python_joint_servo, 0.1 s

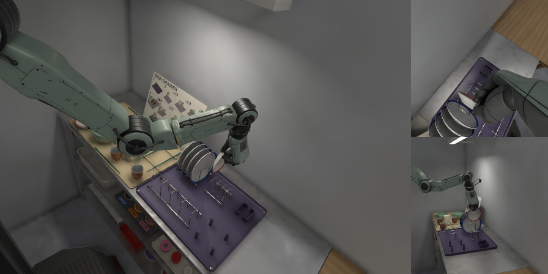R joints 25 37 72 7 -104 61, 681 -204 1073, 5 65 -76, 15 -76 -64, 0, tips 20 46 148, 30 64 149, 8 66 149, -13 52 67. Torso joints 832. Base. Camera 60 -622 1729, 59 51 -63, 74 -65 16
arm.servo_j([0.443, 0.647, 1.264, 0.117, -1.814, 1.072])
arm.gripper.move(0.000)
arm.move_thumb(0.020, 0.046, 0.148)
arm.move_index(0.030, 0.064, 0.149)
arm.move_middle(0.008, 0.066, 0.149)
arm.move_ring(-0.013, 0.052, 0.067)
torso.move(0.832)
base.move(0.000, 0.000, 0.000)

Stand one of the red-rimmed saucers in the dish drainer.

arm.servo_j([0.433, 0.623, 1.273, 0.095, -1.783, 1.098])
arm.move_thumb(0.021, 0.055, 0.145)
arm.move_index(0.029, 0.058, 0.147)
arm.move_middle(0.008, 0.063, 0.147)
base.move(0.000, 0.000, 0.001)
